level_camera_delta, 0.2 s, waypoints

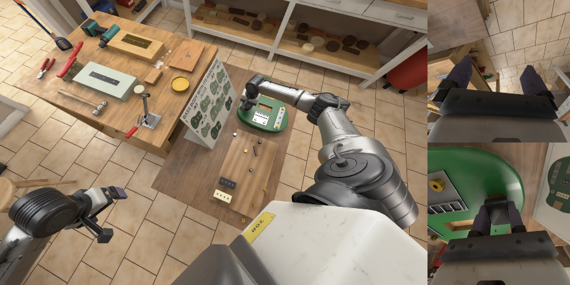R 206 739 513, 0 100 0, -92 0 39, 35. L -338 493 -32, 0 100 0, -75 0 -66, 94. Base. Camera 807, 0 94 34, 100 0 0

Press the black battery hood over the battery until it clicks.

R500500500500500500465 L500500500 B500500500
